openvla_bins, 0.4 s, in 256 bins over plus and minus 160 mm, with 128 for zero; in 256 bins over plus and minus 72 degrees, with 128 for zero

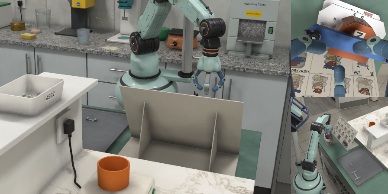R 241 -20 1669, -3 93 36, 74 26 -62, 43, tips 0 -30 132, 26 15 133, -25 15 132. Base. Camera 741, 3 -94 -35

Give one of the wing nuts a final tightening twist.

188 142 95 129 75 109 78 128 128 128 128 128 128 128 128 128 128 128 128
